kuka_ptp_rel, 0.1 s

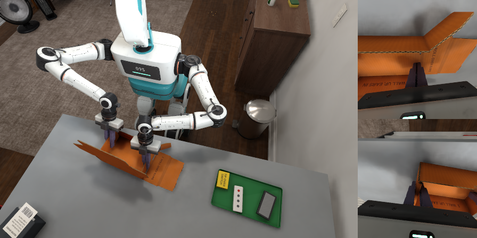R joints 121 20 -119 114 -101 67 -79, 495 -75 32, 49 -6 -87, 10 100 -1, 14. L joints 92 37 -89 106 68 -84 73, 544 147 19, 43 2 -90, -5 100 0, 2. Torso joints 211. Base. Camera 732 398 934, -46 -17 -87, -29 96 -3

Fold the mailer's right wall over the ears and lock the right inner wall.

R: PTP_REL {A1 -0.03, A2 -0.07, A3 0.02, A4 -0.10, A5 0.03, A6 0.01, A7 -0.04}
R: GRIP(0.0)
L: GRIP(0.0)
